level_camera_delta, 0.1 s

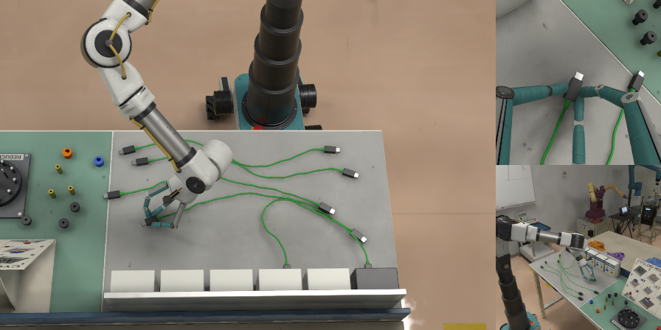R -174 1724 624, -54 82 -19, -32 1 95, 7, tips 0 -22 197, 5 2 199, -2 2 199. Base. Camera 1753, 4 91 41, 100 -4 0

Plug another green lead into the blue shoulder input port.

R522459481500470500530t500525492i465481479m533479479 B500500500
